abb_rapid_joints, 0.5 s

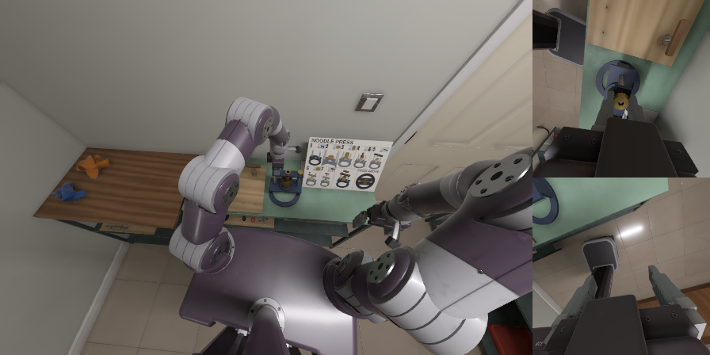R joints 28 -7 31 131 0 25 -28, 257 -294 331, 0 0 -100, 0 -100 0, 94. L joints -15 37 29 81 0 34 118, 480 76 231, 0 0 -100, 98 22 0, 26. Torso joints 876. Camera 8 14 936, 51 12 -85, 23 -97 0
T_ROB_R: MoveAbsJ [27.8,-6.6,30.7,131.3,-0.2,24.6,-27.6], vmax, fine, tool0;
T_ROB_R: g_MoveTo 94.0;
T_ROB_L: MoveAbsJ [-15.0,36.9,28.5,80.8,-0.3,33.8,118.1], vmax, fine, tool0;
T_ROB_L: g_MoveTo 25.8;
Set_torso [875.5];

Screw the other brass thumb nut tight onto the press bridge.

T_ROB_R: MoveAbsJ [27.6,-6.5,30.7,131.2,-0.2,24.6,-27.4], vmax, fine, tool0;
T_ROB_L: MoveAbsJ [-14.8,37.0,28.6,80.7,-0.2,33.6,54.5], vmax, fine, tool0;
T_ROB_L: g_MoveTo 15.3;
